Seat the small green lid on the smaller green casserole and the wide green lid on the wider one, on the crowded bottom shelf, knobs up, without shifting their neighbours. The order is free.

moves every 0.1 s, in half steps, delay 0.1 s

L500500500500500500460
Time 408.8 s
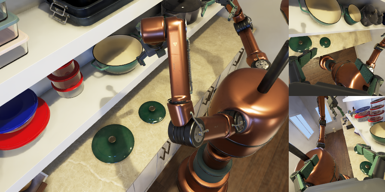C551 R595647511454539420416512554138e668697568 L514643428512583554588466532138e535654339

L497508499497500499460
L495522498492498498460
L489546497484496495460
L482568496474496493463
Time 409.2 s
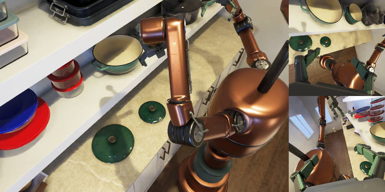C551 R595647511454539420416512554138e668697568 L513645428513584552588466533118e534654339

L474592493468492495500
L468610495461490496500e485506515
L463622495458488497500e485508515
L460628494457486500500e484506517
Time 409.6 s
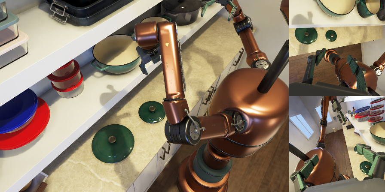C551 R595647511454539420416512554138e668697568 L509661428514592536585470544085e532655341

L459630495458484506500e483510518
L457630496460482510500e482512517
L458630497465482514500e482514517
L456630498466482518500e480514518
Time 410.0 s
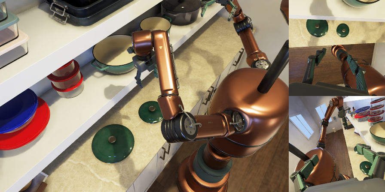C551 R595647511454539420416512554138e668697568 L503681427509598516581483555085e529657344

L454630499470480520500e480516518
L454628499471480522500e479516520
L453628500475480525500e478518518
L453628500478480527500e479518520
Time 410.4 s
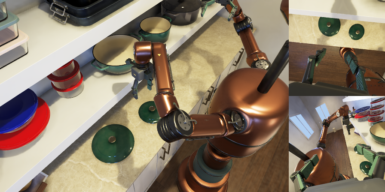C551 R595647511454539420416512554138e668697568 L494705427496600496574506567085e526659347

L452628503485480531500e478520518
L452626503487480532500e477524521
L450626504491482534500e475526522
L450626504494482535500
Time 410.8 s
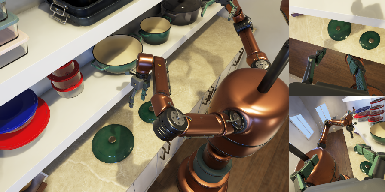C551 R595647511454539420416512554138e668697568 L485727427481597484563525574085e522662351

L450628504496482536500
L450628504501482536500
L450628504504482537500
L450626504509484538500e469546530
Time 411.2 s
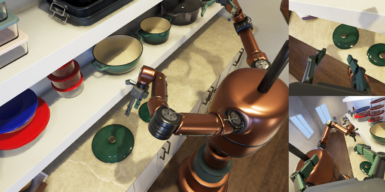C551 R595647511454539420416512554138e668697568 L477749428464591478548538579085e517668356

L451626506512486539500
L451626506513486538500
L453628505518488538500
L452628503520490537500
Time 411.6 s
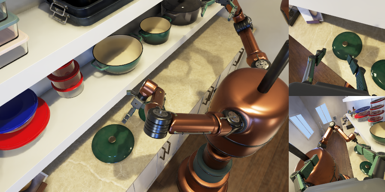C551 R595647511454539420416512554138e669697568 L468770429447582478531543585085e511677361

L453630500524492537500
L454630499528494535500
L455630497530494536500e476602510
L457630496532496535500e481610510
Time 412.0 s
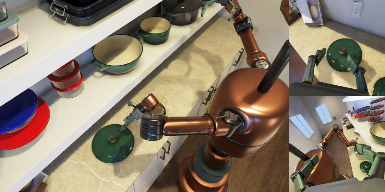C551 R595647511454539420416512554138e669697568 L461792429432572485518537591085e505692366

L461626496536498533500e487612505
Re500502500 L464624492537502532500e494614497
L470614491537504528500
L474604489535506524500
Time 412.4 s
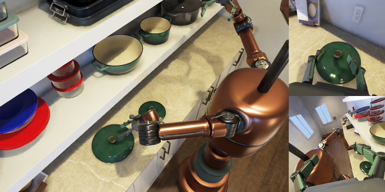C551 R595647511454539420416512554138e669697568 L454814429419559497511521597085e503710368

L481586490530506518500
L484570491526506515500
L486552491520506512500
L492538493515504508500
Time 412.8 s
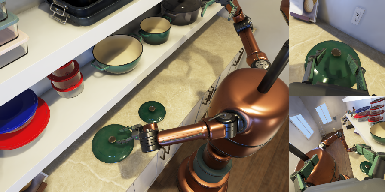C551 R595647511454539420416512554138e668697568 L451828427414550509513505599085e504726366

L495522496
hold
hold
hold
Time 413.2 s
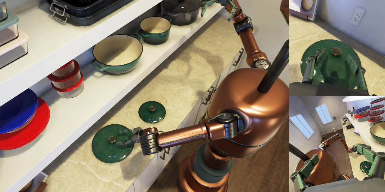C551 R595647511454539420416512554138e668697568 L450833426413547512514500599085e504731365

hold
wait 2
L498500501501500502488
L489506501
L479514502
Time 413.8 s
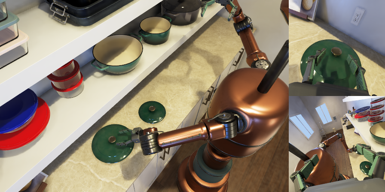C551 R595647511454539420416512554138e668697568 L450832426413547512514500599085e505731365

L464524505
L455532508
L450534508e501520527
L451532506
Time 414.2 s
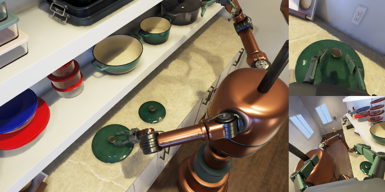C551 R595647511454539420416512554138e668697568 L444837428412546512514500599073e505734367

L458528506
L464524505
L475520504
L480514501
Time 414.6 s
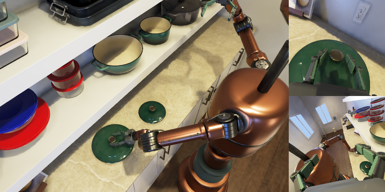C551 R595647511454539420416512554138e668697568 L437842429412546512514500599073e505738371

hold
L494502501
hold
L500500500500500500460
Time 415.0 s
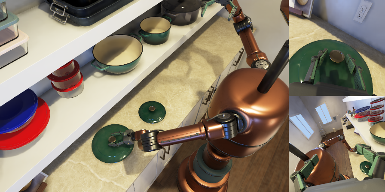C551 R595647511454539420416512554138e668697568 L435843429412546512514500599073e505740372

L500500500500500500460
L500500500500500500460
L500498500500500500460
L502498499500500500460
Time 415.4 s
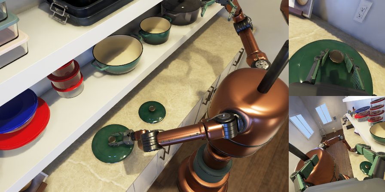C551 R595647511454539420416512554138e668697568 L434843429412546512514500599058e505740372

L502498499500500500460
L502498499500500500490
L502498499500500500490
L502498499500500500490
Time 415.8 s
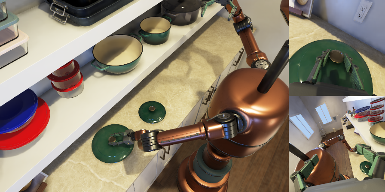C551 R595647511454539420416512554138e668697568 L435843429412547512514500599054e505740372

hold
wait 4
L504484498500502500500
L505466497
L517440493500508500500
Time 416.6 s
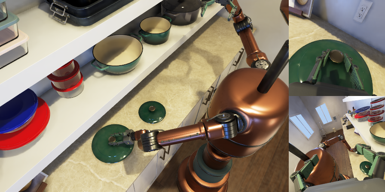C551 R595647511454539420416512554138e668697568 L435843429413547512514500599054e505740372

L527412490501512502500
L543384486501520506500e501424413
L565366481501526506500
L581364477502532508500
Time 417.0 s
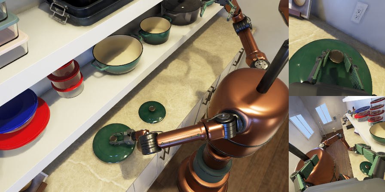C551 R594647511455540420416512553138e668697568 L439835427415549518521500598054e505731364

L588366474504536507500
L592374474503538505500
L596378476503538505500
L598376480503538505500e571422378
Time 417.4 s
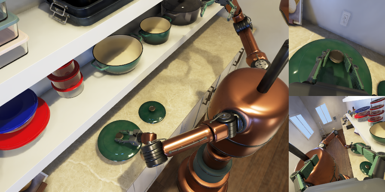C551 R594647511454539420416512554138e669697568 L451819423420549534539500592054e509715343

L600376483503538505500e582424382
L599372486502538508500e590420389
L595370488502538508500
L591366492504536507500
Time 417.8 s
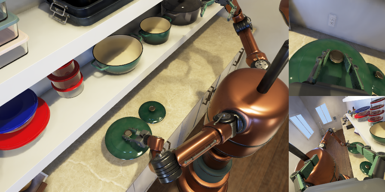C551 R595647511454539420416512554138e668697568 L470799418432549554562499579054e522702323

L589364498503534505500
L584360505503530505500
L579362508503528505500
L562382510504522507500
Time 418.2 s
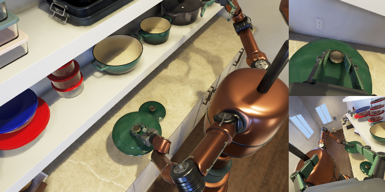C551 R595647511454539420416512554138e668697568 L485780417445549568577499564054e540690309

L543406509504516507500e576488460
L529426507503510505500e559500466
L523432508503508505500e555510466
L524434507505508504500e556530465
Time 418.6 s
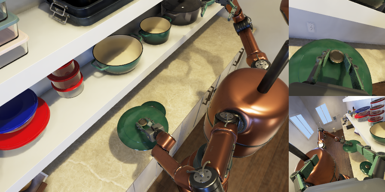C551 R595647511454539420416512554138e668697568 L494766418453549574584499554054e553686302

L530428509505510504500e561552461
L534418513504512503500e559562462
L539406518504514503500e555554466
L542392523504514503500e543540475
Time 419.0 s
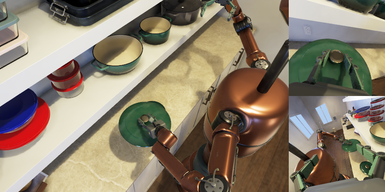C551 R595647511454539420416512554138e668697568 L498756419458548577587499549054e562693296

L545374528505516504500
L546362535504518503500
L546354539504518503500
L543354543504516503500e476494510
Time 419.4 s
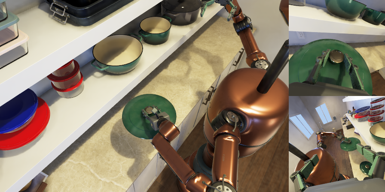C551 R595647511454540420416512554138e668697568 L504739424466548581592499539054e567698293

L537354548505516504500e460486519
L531354554505516504500e442480531
L524354562505514504500
L515358571505512504500
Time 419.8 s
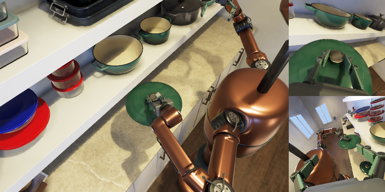C551 R595647511454539420416512554138e668697568 L511717431474549583595499530054e560695296

L506364580504510503500
L496376590505510502500
L485386599
L473402603505504502500
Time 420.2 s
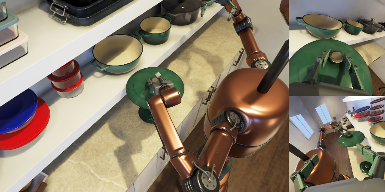C551 R595647511454539420416512554138e668697568 L512696444480549585597500523054e545686306

L466418602
L464438594e439452589
L464454582504498503500e454460575
L471466561e469470557
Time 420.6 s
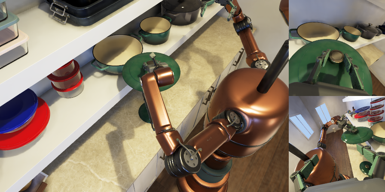C551 R595647511454540420416512554138e668697568 L506684462482549585598499521054e531677323

L479472541e479480541
L489478522e489490522
Le496496509
hold
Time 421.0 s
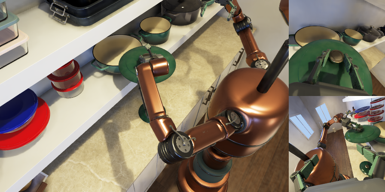C551 R595647511454539420416512554138e668697568 L501681472481548585597500522054e526673332

L504486495503498501500
hold
hold
L505488497504500503500
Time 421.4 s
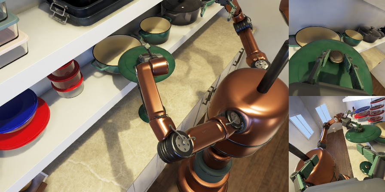C551 R595647511454539420416512554138e668697568 L501680472480548585597500523054e526672332

R505498497
hold
hold
hold
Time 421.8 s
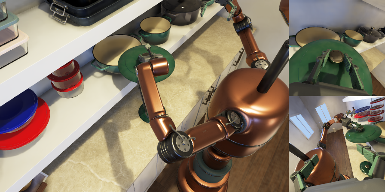C551 R595647511454539420416512554138e668697568 L501681472479547586597500523054e526673332

hold
L507486496
L509484495
L511484494
hold
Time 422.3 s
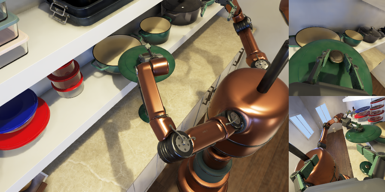C551 R595647511454539420416512554138e668697568 L501680472479547586597500523054e526672332

hold
hold
hold
L493488508503498501500
L479488520503496501500
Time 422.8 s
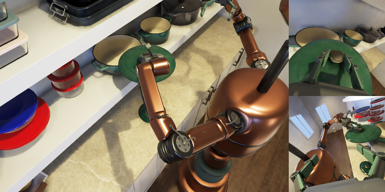C551 R595647511454539420416512554138e668697568 L501680472479547586597500523054e526672332

L460490539503492501500
L444492557503490501500
L427492575503488501500e470474579
L416492585503486501500e468472594
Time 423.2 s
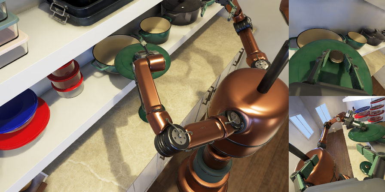C551 R595647511454540420416512554138e668697568 L495680478476547585596500527054e523671338

L410490591503484501500e470474602
L410490591503482501500e473480607
L413488587504484503500e476484608
L415486584504484503500e479490606
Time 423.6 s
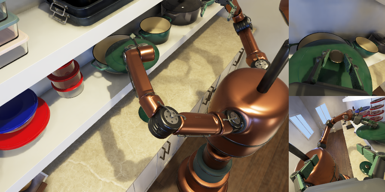C551 R595647511454539420416512554138e668697568 L479682493469548582593499536054e518667355

L423486577504486503500e485494599
L432488568504486503500e488498592
L446488556504490503500e491498582
L455484544504492503500
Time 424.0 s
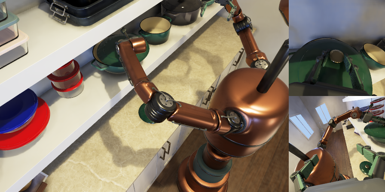C551 R594647511454539420416512554138e668697568 L463683509461548578589499545054e515666373

L469482532504494503500
L477486521504494503500
L485490515
L491496509503496501500
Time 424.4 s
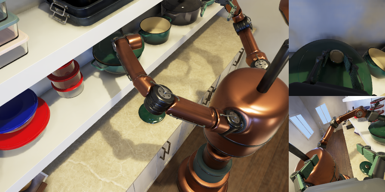C551 R595647511454539420416512554138e668697568 L456683516457548577587500549054e514666383

L498502505
L502508499
L507508496
L509508495
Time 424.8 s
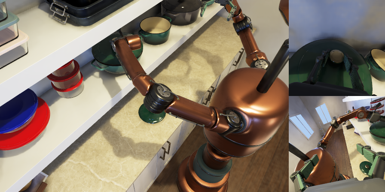C551 R594647511454539420416512554138e668697568 L455687518456548576587499550054e513667386

L506504494
L506502494
L506498494
hold
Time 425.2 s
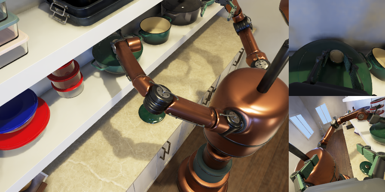C551 R595647511454539420416512554138e668697568 L455689517456548576587500550054e513668385

hold
L505504497498500501531
L505502497
L505506497
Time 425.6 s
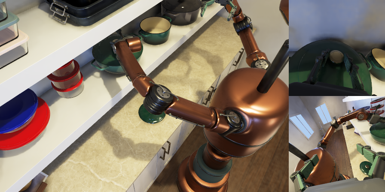C551 R595647511454539420416512554138e668697568 L455688518456546577587500550058e513668385

L501508497
L502498492499500498500
L509486479
L524470460
